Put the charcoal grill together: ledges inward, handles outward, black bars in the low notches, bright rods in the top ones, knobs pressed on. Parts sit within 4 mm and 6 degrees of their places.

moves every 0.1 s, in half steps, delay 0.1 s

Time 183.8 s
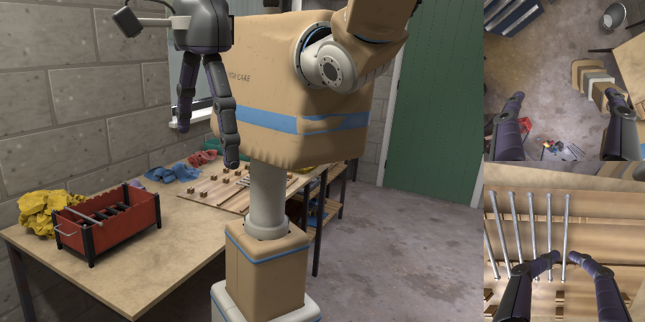C520 R516651615501600500450500413012t500485646i500514646e483546590 L491529350500600500453500588126t500575646i500426647e545459350

hold
R500520500
R498544500502500502500
R500554498
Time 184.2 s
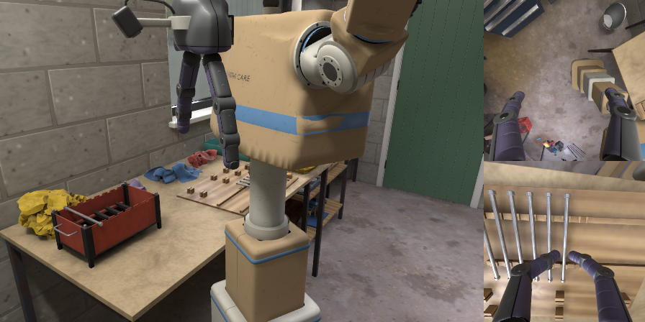C520 R516653615501600499451500413012t500485646i500514646e486548588 L491529350500600500453500588126t500575646i500426647e545459350

R500546500
R500526500
hold
R502498500
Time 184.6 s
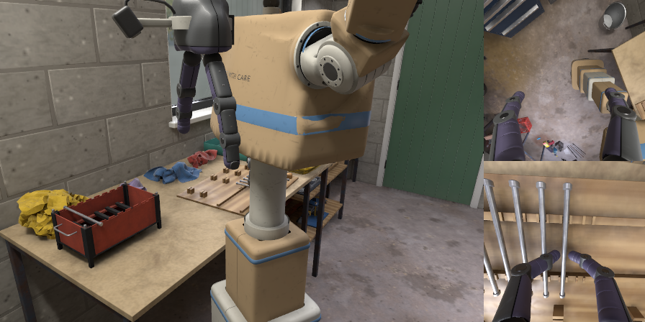C520 R515661615500600500450500413012t500485646i500514646e492553585 L491529350500600500453500588126t500575646i500426647e545459350

hold
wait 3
R500500498t500505500i500495500
R500502498
R500502498t500505500i500495500
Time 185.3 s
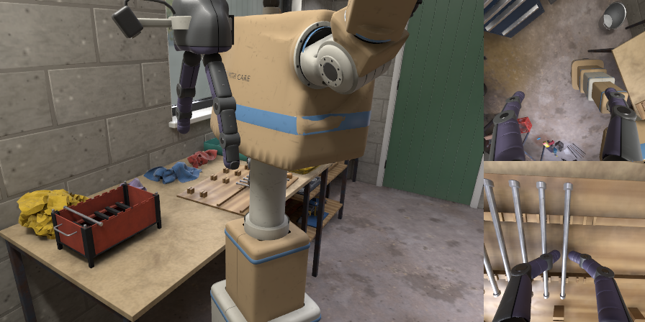C520 R516662614500600500450500413008t500488646i500512647e492553585 L491529350500600500453500588126t500575646i500426647e545459350

Rt500501500i500499500
Rt500503499i500495498
Rt500505498i500491496
hold
